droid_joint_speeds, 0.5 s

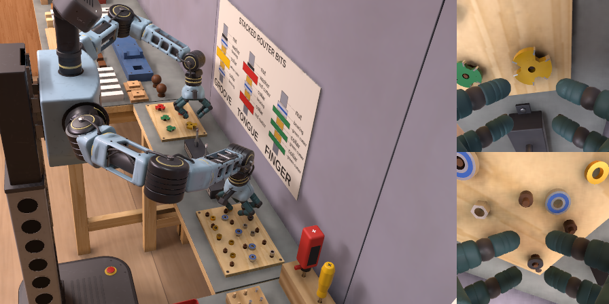R joints 104 63 -119 105 91 -62 -87, 491 -280 33, 14 11 -98, -60 80 0, 19, tips 19 -17 109, 19 18 109, -19 18 109, -19 -18 109. L joints 109 52 -121 100 -72 67 33, 480 220 62, -2 -17 -98, 99 -13 0, 34, tips 19 26 110, 19 -25 109, -19 -25 109, -19 25 109. Torso joints 652. Base. Camera 6 -1347 1044, 31 76 -57, 94 -32 9

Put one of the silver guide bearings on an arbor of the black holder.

[0.09, 0.04, -0.07, 0.24, -0.40, -0.15, 1.94, 0.83, 0.000, 0.000, 0.000, 0.000, 0.000, 0.000, 0.000, 0.000, 0.000, 0.000, 0.000, 0.000, 0.00, 0.00, 0.00, 0.00, 0.00, 0.00, 0.00, 0.69, 0.000, 0.000, 0.000, 0.000, 0.000, 0.000, 0.000, 0.000, 0.000, 0.000, 0.000, 0.000, -0.001, 0.000, 0.000, 0.000]
